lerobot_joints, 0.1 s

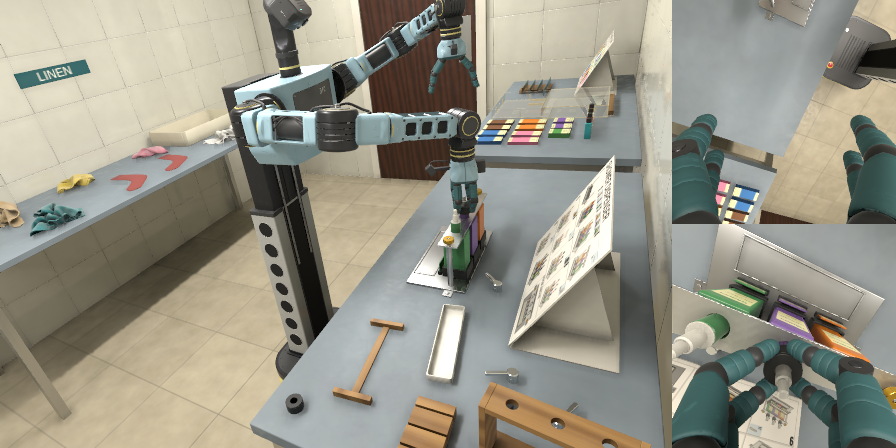R joints 90 12 -102 64 -85 79 118, 556 -49 163, 0 0 -100, -40 92 0, 5, tips 19 -11 129, 19 10 129, -19 11 130, -19 -12 130. L joints 121 61 -97 102 -71 107 -116, 439 288 401, 0 0 -100, -93 -36 0, 112, tips 19 66 131, 19 -67 131, -19 -66 131, -19 66 131. Torso joints 758. Base. Camera 837 -1043 686, -51 73 -46, 86 49 -17
{"right_j1.pos": 90.1, "right_j2.pos": 12.0, "right_j3.pos": -102.3, "right_j4.pos": 63.9, "right_j5.pos": -84.6, "right_j6.pos": 78.8, "right_j7.pos": 117.8, "right_grip.pos": 5, "right_thumb_x.pos": 19.1, "right_thumb_y.pos": -11.3, "right_thumb_z.pos": 129.1, "right_index_x.pos": 18.6, "right_index_y.pos": 10.2, "right_index_z.pos": 129.3, "right_middle_x.pos": -18.6, "right_middle_y.pos": 10.5, "right_middle_z.pos": 129.6, "right_ring_x.pos": -18.6, "right_ring_y.pos": -12.2, "right_ring_z.pos": 129.5, "left_j1.pos": 121.5, "left_j2.pos": 61.3, "left_j3.pos": -96.7, "left_j4.pos": 102.3, "left_j5.pos": -70.8, "left_j6.pos": 107.0, "left_j7.pos": -116.1, "left_grip.pos": 100, "left_thumb_x.pos": 18.6, "left_thumb_y.pos": 66.2, "left_thumb_z.pos": 131.1, "left_index_x.pos": 18.6, "left_index_y.pos": -66.6, "left_index_z.pos": 130.6, "left_middle_x.pos": -18.6, "left_middle_y.pos": -65.9, "left_middle_z.pos": 130.7, "left_ring_x.pos": -18.6, "left_ring_y.pos": 65.8, "left_ring_z.pos": 131.0, "t1.pos": 757.9, "forward.pos": 0.0, "left.pos": 0.0, "turn_left.pos": 0.0}

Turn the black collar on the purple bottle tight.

{"right_j1.pos": 91.3, "right_j2.pos": 11.7, "right_j3.pos": -104.3, "right_j4.pos": 63.8, "right_j5.pos": -82.7, "right_j6.pos": 78.0, "right_j7.pos": 150.9, "right_grip.pos": 5, "right_thumb_x.pos": 19.1, "right_thumb_y.pos": -12.3, "right_thumb_z.pos": 128.6, "right_index_x.pos": 18.6, "right_index_y.pos": 11.7, "right_index_z.pos": 129.4, "right_middle_x.pos": -18.6, "right_middle_y.pos": 12.1, "right_middle_z.pos": 129.6, "right_ring_x.pos": -18.6, "right_ring_y.pos": -12.8, "right_ring_z.pos": 129.5, "left_j1.pos": 121.6, "left_j2.pos": 61.3, "left_j3.pos": -96.7, "left_j4.pos": 102.2, "left_j5.pos": -70.7, "left_j6.pos": 107.1, "left_j7.pos": -116.1, "left_grip.pos": 100, "left_thumb_x.pos": 18.6, "left_thumb_y.pos": 66.2, "left_thumb_z.pos": 130.7, "left_index_x.pos": 18.6, "left_index_y.pos": -66.5, "left_index_z.pos": 130.6, "left_middle_x.pos": -18.6, "left_middle_y.pos": -65.8, "left_middle_z.pos": 130.8, "left_ring_x.pos": -18.6, "left_ring_y.pos": 65.1, "left_ring_z.pos": 131.3, "t1.pos": 757.1, "forward.pos": 0.0, "left.pos": 0.0, "turn_left.pos": 0.0}
